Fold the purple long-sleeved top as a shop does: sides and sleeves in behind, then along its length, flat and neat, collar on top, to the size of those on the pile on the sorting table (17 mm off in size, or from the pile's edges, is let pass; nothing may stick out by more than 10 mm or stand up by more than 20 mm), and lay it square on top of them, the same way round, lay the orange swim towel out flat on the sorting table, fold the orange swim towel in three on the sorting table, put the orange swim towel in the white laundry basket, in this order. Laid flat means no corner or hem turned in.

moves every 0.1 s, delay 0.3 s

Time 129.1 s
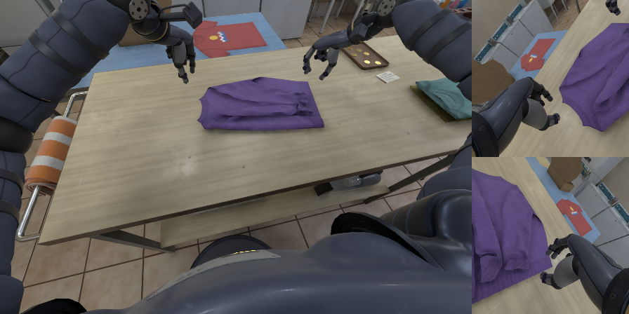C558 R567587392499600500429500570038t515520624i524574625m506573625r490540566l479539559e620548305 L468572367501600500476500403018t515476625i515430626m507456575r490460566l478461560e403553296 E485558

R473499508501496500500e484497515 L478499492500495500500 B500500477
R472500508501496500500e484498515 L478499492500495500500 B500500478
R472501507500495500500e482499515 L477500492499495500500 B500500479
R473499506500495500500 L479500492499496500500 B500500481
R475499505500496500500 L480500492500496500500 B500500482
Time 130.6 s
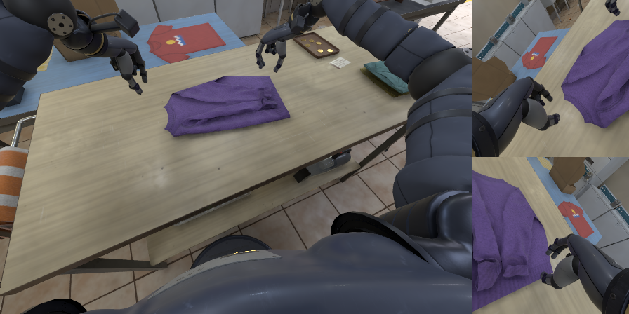C558 R530587401500600500416500554038t515520624i524574625m506573625r490540566l479539559e597548325 L438572356500600500497500400018t515476625i515430626m507456575r490460566l478461560e383554280 E485558

R497500500 L497500498
hold
hold
R500500500
hold
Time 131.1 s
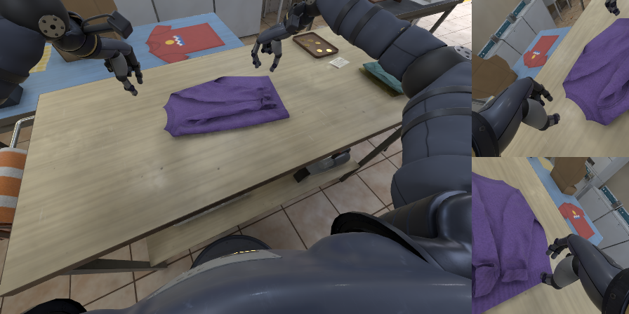C558 R528587401500600500415500552038t515520624i524574625m506573625r490540566l479539559e595548327 L436572355500600500498500400018t515476625i515430626m507456575r490460566l478461560e382555278 E485558

hold
R493500504500503500500t500504500i500496500m500495500
R485500509500507500500
R476501512500512500500t500504500
R470502514500515500500i500500501
R468503513500515500500t501512497i499495499m500494498r500500498l500500499
R468504512500515500500t500502500i500499500m500499500r500501500l500500501
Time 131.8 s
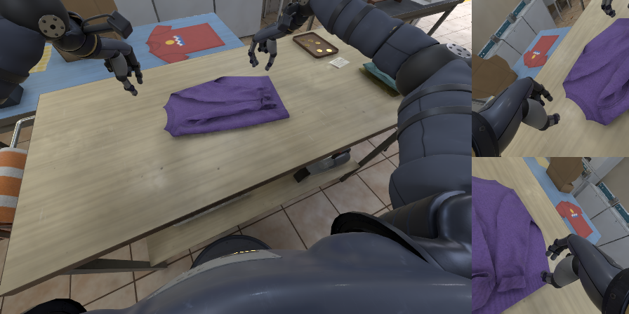C558 R523587404500600500419500558031t515524624i524570625m506569625r490540566l479539559e592548328 L436572355500600500498500400018t515476625i515430626m507456575r490460566l478461560e382555278 E485558

R468505510501516500500t501510498i499495499m500495499r500500498l500500499
R468506507501516499500t499495502i500501501m500503502r500500501l500500501
R468506505501515500500t499495501m500503501e471493508
R468508503500515500500
R468511501500516500500m500501500
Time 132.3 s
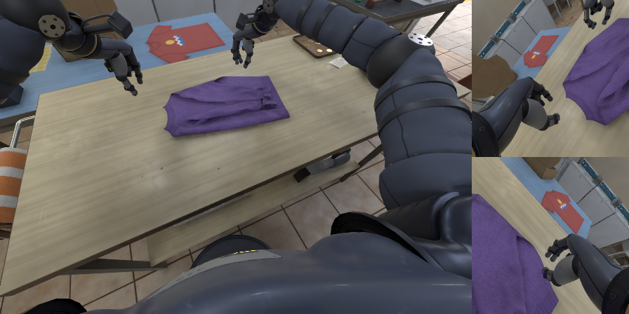C558 R506590410500600500439500579018t516532623i523566625m506564624r490540565l479539559e578546334 L436572355500600500498500400018t515476625i515430626m507456575r490460566l478461560e382555278 E485558

R469514499501515500500
R475513498501512500500
R483510498500508500500
R492505498500504500500
R498502499
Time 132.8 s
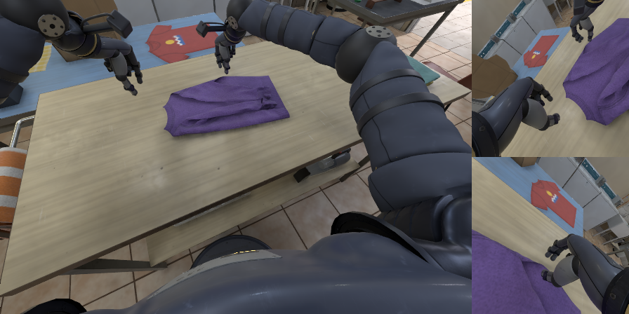C558 R490595411500600500462500593027t515526624i523568626m506568625r490540566l479539560e563545337 L436572355500600500498500400018t515476625i515430626m507456575r490460566l478461560e382555278 E485558

hold
hold
hold
R499506500
R499513500500499500500
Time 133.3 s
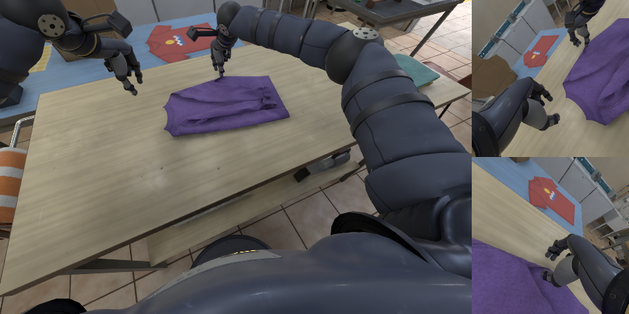C558 R487597411500600500467500595027t515526624i523568626m506568625r490540566l479539560e558546337 L436572355500600500498500400018t515476625i515430626m507456575r490460566l478461560e382555278 E485558

R500516499500498500500
R500514500500498500500
R500509500
hold
hold
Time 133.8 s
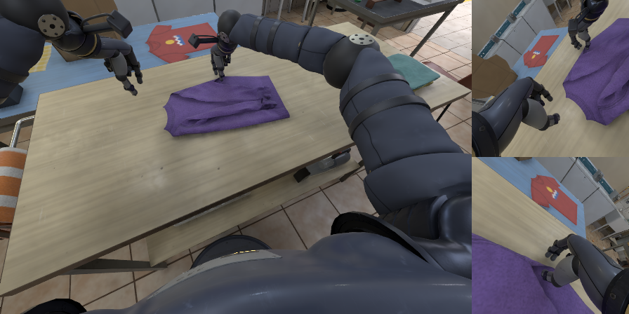C558 R486602411500600500465500594027t515526624i523568626m506568625r490540566l479539560e558548337 L436572355500600500498500400018t515476625i515430626m507456575r490460566l478461560e382555278 E485558

hold
Rt500505500i500494500m500495500
R501500499
R501500497t500505500i500494500m500495500
R501500497t500505500i500494500m500495500
R501500497i500494500m500495500
R501500497500499500500t500504500i500494500m500494500
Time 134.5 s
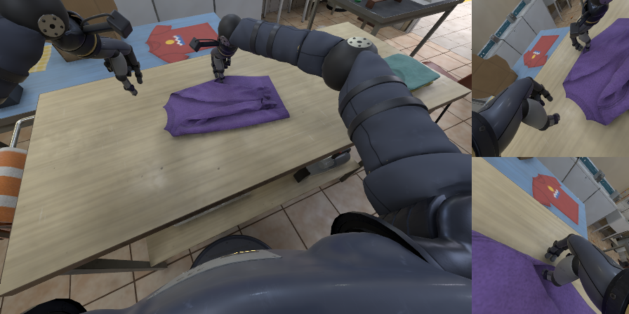C558 R486604411500600500465500594020t515528624i523564626m506564626r490540566l479539560e558549337 L436572355500600500498500400018t515476625i515430626m507456575r490460566l478461560e382555278 E485558

R501500497t500505500i500494500m500494500
R500500497i500494500m500494500
R500500498t500505500i500493499m500494500
R500500499t500505500i500493498m500494499
Rt500506499m500494499
